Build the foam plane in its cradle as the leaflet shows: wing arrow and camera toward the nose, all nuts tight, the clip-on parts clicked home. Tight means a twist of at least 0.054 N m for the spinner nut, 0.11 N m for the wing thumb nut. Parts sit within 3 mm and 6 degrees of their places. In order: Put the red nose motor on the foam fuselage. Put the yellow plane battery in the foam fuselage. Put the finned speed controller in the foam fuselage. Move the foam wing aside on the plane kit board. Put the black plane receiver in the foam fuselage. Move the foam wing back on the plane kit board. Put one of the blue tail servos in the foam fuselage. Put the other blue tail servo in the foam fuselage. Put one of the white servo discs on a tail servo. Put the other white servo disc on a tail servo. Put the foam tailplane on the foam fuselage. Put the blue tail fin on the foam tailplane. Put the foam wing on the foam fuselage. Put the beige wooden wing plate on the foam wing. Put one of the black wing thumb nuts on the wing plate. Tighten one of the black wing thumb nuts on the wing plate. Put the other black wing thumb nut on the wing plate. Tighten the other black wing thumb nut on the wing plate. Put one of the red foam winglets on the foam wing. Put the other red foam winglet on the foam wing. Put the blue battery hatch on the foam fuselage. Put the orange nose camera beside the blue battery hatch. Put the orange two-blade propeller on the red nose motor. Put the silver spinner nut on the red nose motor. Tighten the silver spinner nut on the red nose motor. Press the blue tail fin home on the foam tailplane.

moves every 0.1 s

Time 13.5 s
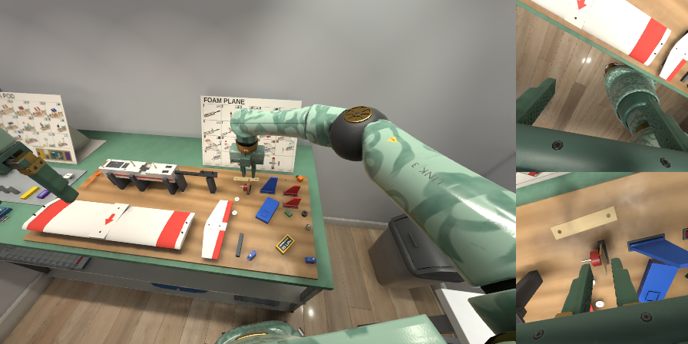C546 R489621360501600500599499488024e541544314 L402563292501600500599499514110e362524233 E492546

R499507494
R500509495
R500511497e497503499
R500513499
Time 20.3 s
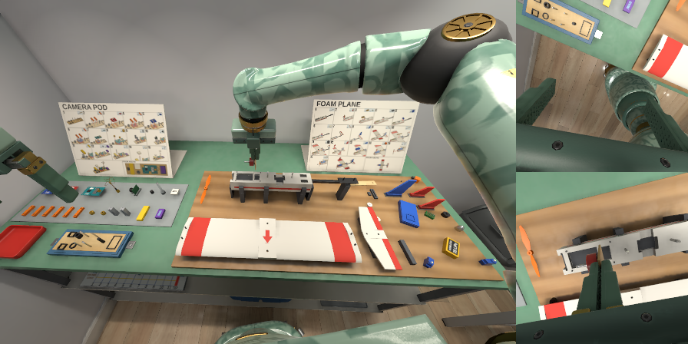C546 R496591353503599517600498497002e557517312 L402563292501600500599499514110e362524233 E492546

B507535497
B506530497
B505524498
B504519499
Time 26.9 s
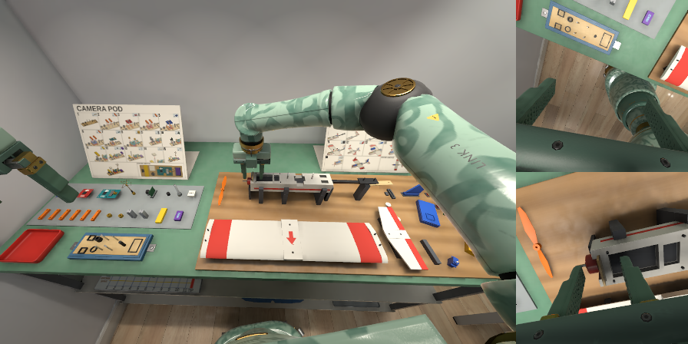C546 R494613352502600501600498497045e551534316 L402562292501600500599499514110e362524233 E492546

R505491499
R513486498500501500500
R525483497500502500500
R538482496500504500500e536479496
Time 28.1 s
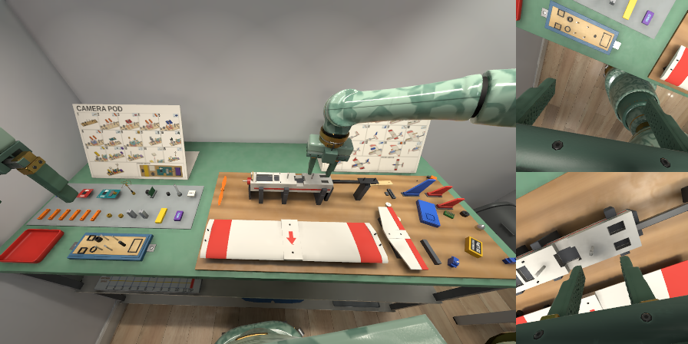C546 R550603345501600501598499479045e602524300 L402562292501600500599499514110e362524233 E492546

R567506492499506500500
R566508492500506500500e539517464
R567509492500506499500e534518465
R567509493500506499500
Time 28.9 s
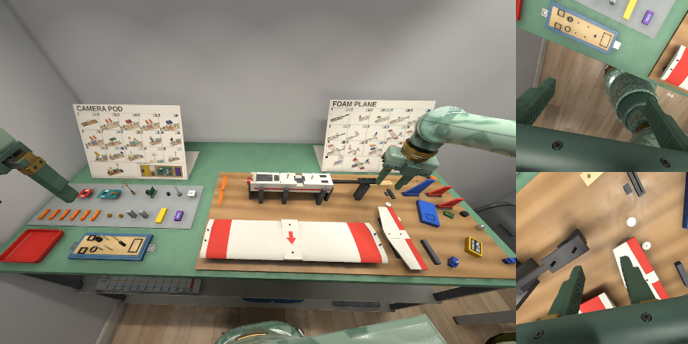C546 R606610339501600501593500462045e627536272 L402562292501600500599499514110e362524233 E492546

R564517493500506499500
R564519493500506500500
R563520493500506500500
R563520493501506499500
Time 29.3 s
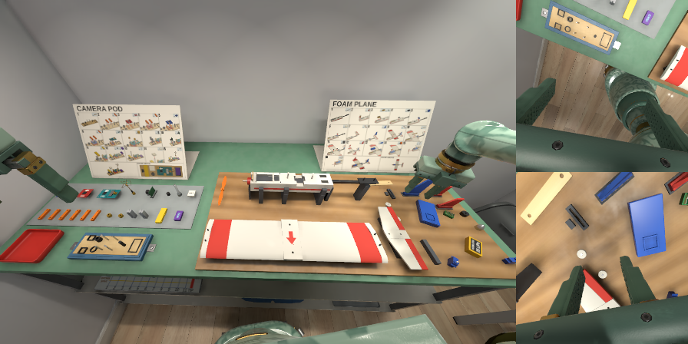C546 R632618335500600500589500454045e630540267 L402562292501600500599499514110e362524233 E492546

R559520494501505499500
R552518495500504499500
R541514497500504499500
R528509498
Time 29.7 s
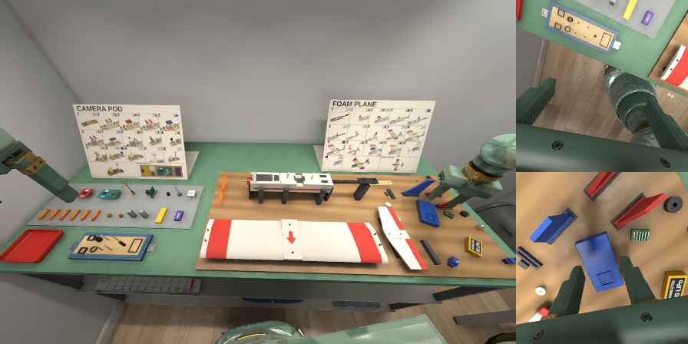C546 R654626333500600500586500448045e628543271 L402562292501600500599499514110e362524233 E492546

R516505499501502499500
hold
hold
hold
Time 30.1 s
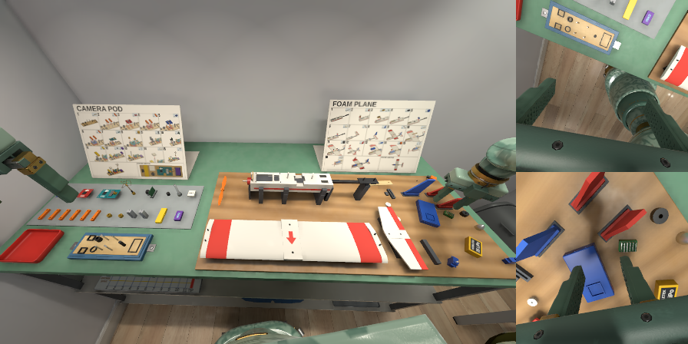C546 R658627332501600501585500447045e627545273 L402562292501600500599499514110e362524233 E492546

hold
hold
R499500500
hold
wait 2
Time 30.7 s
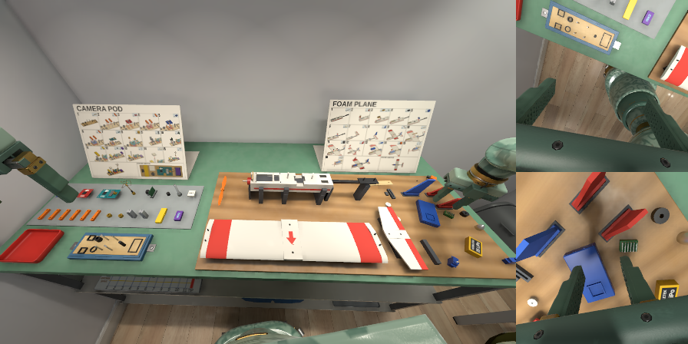C546 R658627333501600501585500447045e627545273 L402562292501600500599499514110e362524233 E492546

B500502495
B500508481
B501515463
B502519451
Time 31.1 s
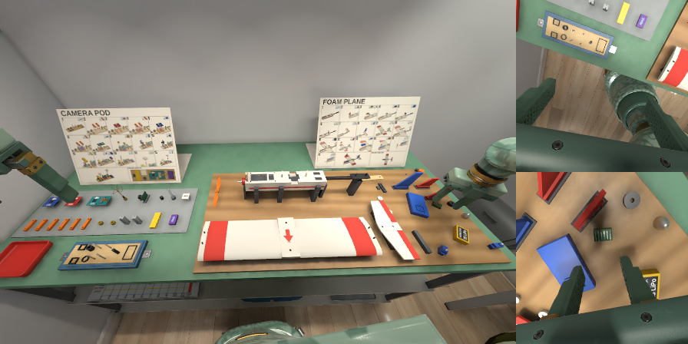C546 R658627333501600501585499447045e627545275 L402562292501600500599499514110e362524231 E492546

B502519451
B501515461
B500508478
hold
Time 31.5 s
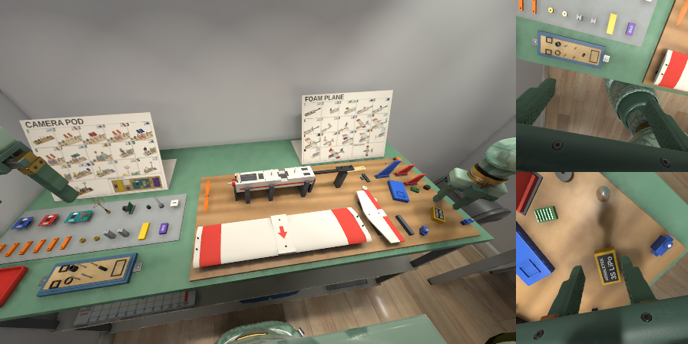C546 R658627333501600501585500447045e627545273 L402562292501600500599499514110e362524233 E492546

hold
hold
hold
hold
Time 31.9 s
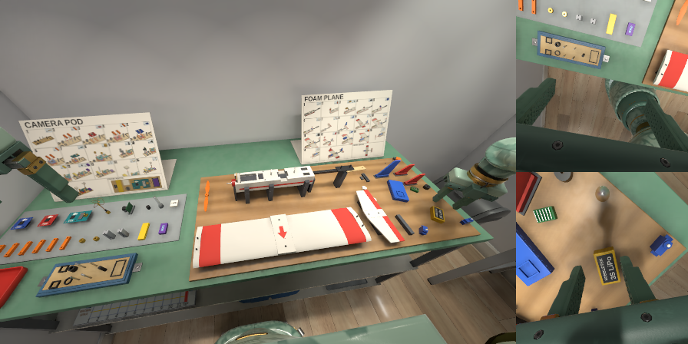C546 R658627333501600501585500447045e627545273 L402562292501600500599499514110e362524234 E492546

hold
hold
R500500499500495500500
R499499499500489500500
R499500498500481500500
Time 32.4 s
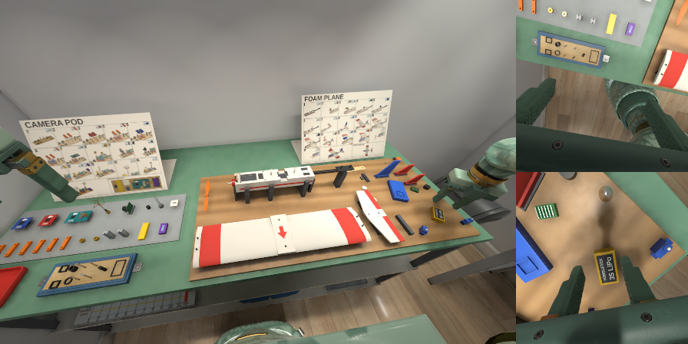C546 R658627332501600501589500454045e627545272 L402562292501600500599499514110e362524233 E492546

R499500497500473499500
R499500496500465499500
R498500496499460499500
R498500496499458499500
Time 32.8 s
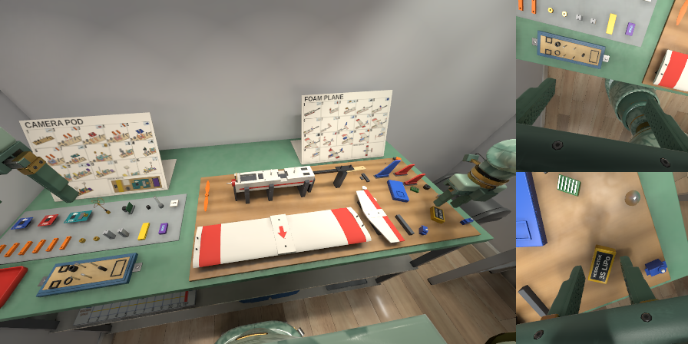C546 R658627331501600500600499500045e628545270 L402562292501600500599499514110e362524234 E492546

R498500496500457499500
R498500496500457500500
R498500496499457500500
R499499496500458499500
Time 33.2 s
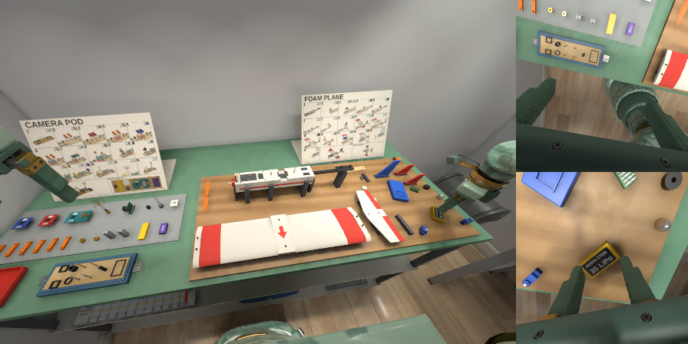C546 R657628330501600500580499559045e629545268 L402562292501600500599499514110e362524234 E492546

R498500496500458499500
R498500496500457500500
R498500496499457500500e501498499
R498500496499457499500e501496497
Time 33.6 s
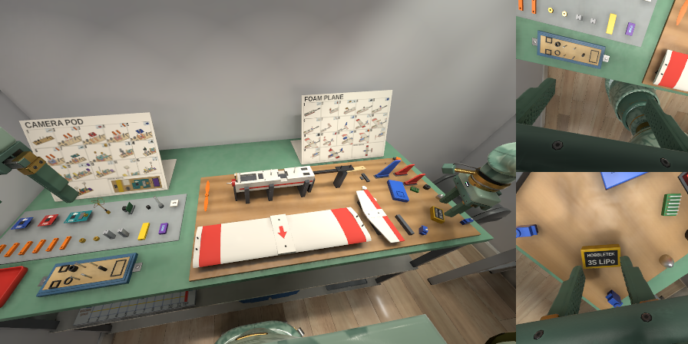C546 R656628328501600500530500595045e630545266 L402562292501600500599499514110e362524234 E492546

R498500496500457499500
R499500495500458500500
R499500495500458500500
R498500497500457500500
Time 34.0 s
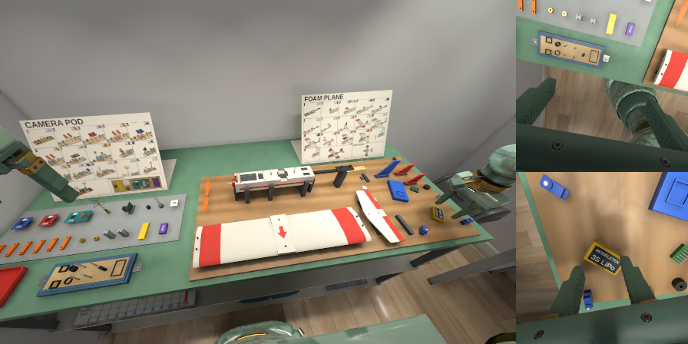C546 R655628326501600500469501595045e631545264 L402562292501600500599499514110e362524234 E492546

R498500497499458500500
R498500496499462500500
R499500496500468500500
R499500497500477500500
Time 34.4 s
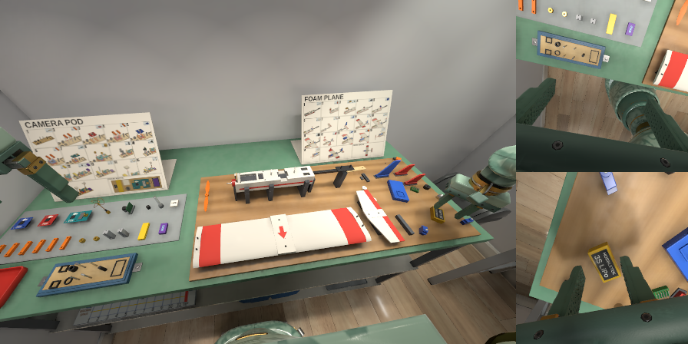C546 R655628325501600499423501564045e631545263 L402562292501600500599499514110e362524233 E492546

R499499499500485500500
R499499500500492500500
hold
R500500499
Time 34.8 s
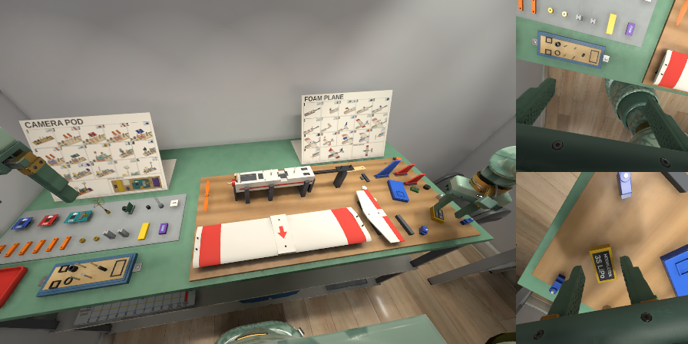C546 R654628325501600499414501552045e631545263 L402562292501600500599499514110e362524233 E492546

hold
hold
hold
R501501501
R502502503
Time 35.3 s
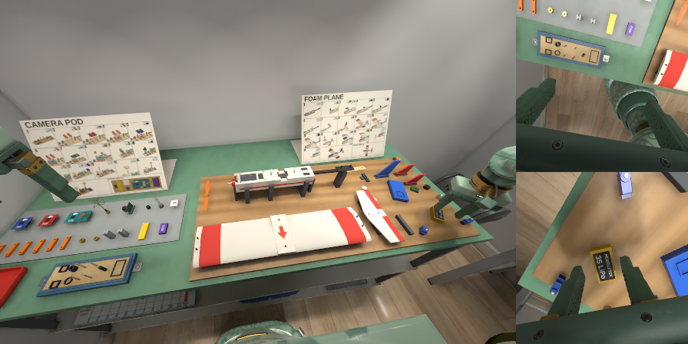C546 R655628325501600499415501552045e631545263 L402562292501600500599499514110e362524234 E492546

R503504505
R505506507
R504509506
R502512504
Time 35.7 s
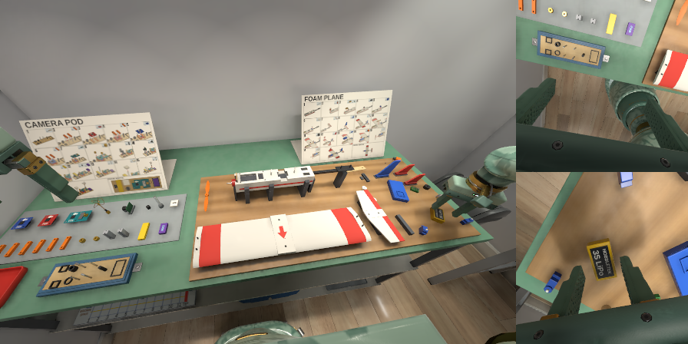C546 R656631327501600499415501552045e629547267 L402562292501600500599499514110e362524233 E492546

R501515501500501500500
R501515500
R500509500500500500500
R500503500
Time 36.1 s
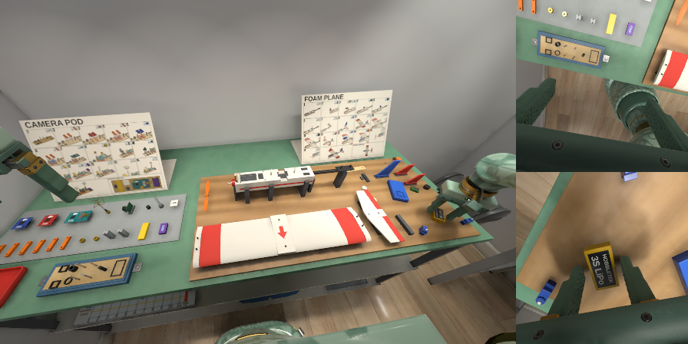C546 R656637328501600498415501553045e628549270 L402562292501600500599499514110e362524233 E492546

hold
hold
R500499500500500500460
R500499500500500500460
R500499500500500500460
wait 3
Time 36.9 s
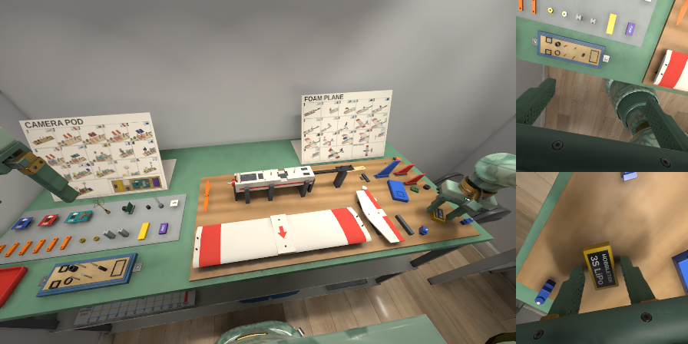C546 R656637328501600498415501553036e628549270 L402562292501600500599499514110e362524233 E492546

R500500499500500500464
hold
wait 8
R500497499
R498493500
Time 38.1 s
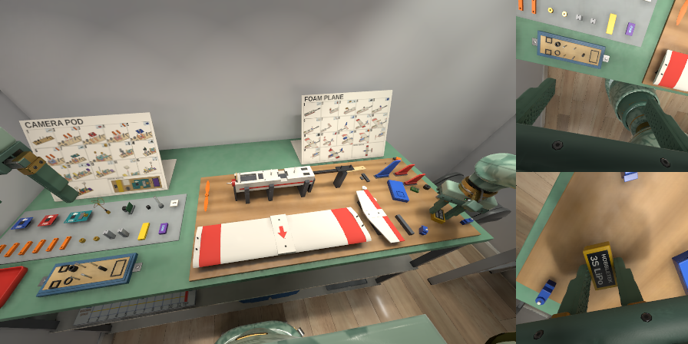C546 R656636327501600498415501553030e628549270 L402562292501600500599499514110e362524233 E492546

R492485501500501500500
R484479501500503500500
R470476503500504500500
R459477505500506501500
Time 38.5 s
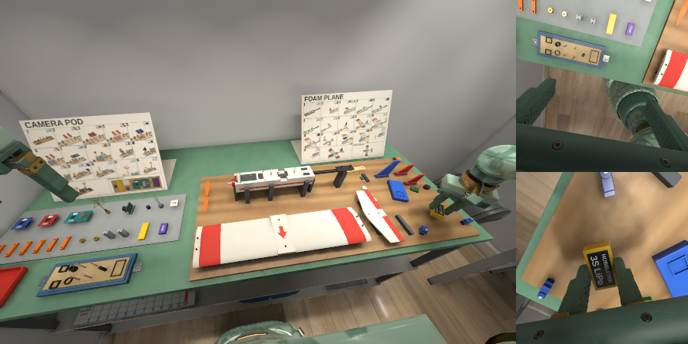C546 R649629328501600499417502556030e630546265 L402562292501600500599499514110e362524234 E492546

R448480507500508501500
R442484507499509501500
R438487507499509501500e499493507
R437488507499509501500e495494514
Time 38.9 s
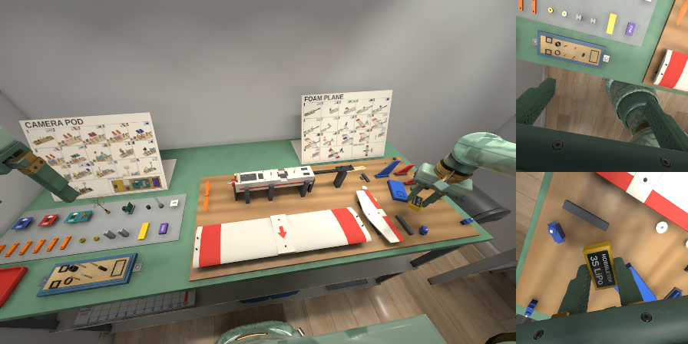C546 R626622332501600499424501565030e631543264 L402562292501600500599499514110e362524234 E492546

R437487508500509501500
R437488507499509501500
R438487508499509501500
R438487508499509500500
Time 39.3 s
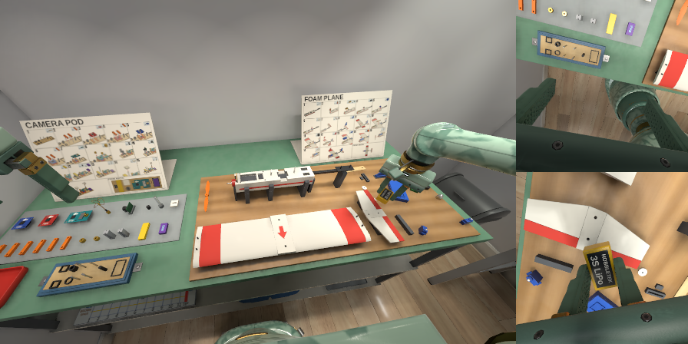C546 R600617335500600499434501575030e627542272 L402563292501600500599499514110e362524234 E492546

R437487508500509500500
R438488507500509501500e480491532
R438488507500509501500
R439487507499509500500
